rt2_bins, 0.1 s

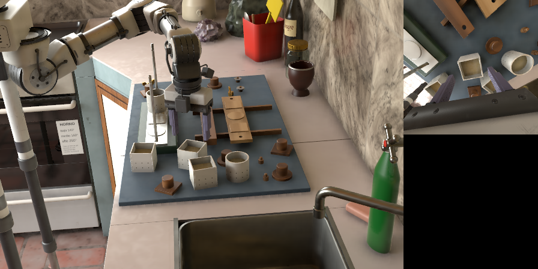R 651 -185 107, 0 1 -100, 90 -44 -1, 76. Base. Camera 641 -1421 767, 3 88 -48, 100 -6 -6

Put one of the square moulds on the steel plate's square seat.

0 128 128 128 128 128 128 79 128 128 128
